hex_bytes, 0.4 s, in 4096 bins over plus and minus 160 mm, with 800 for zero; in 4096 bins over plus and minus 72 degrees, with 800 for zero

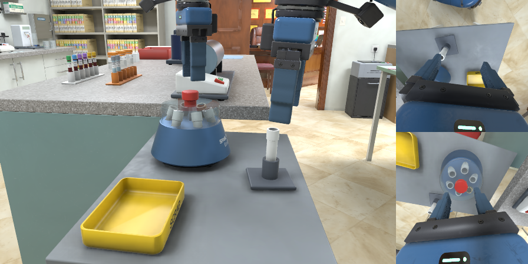R -10 86 650, 0 100 -1, -28 1 96, 56. L 131 109 458, -5 100 4, -38 1 -92, 94. Base. Camera 271, 0 31 95, 100 0 0

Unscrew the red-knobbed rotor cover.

8077F8824800800800677800800800800800800000800800800
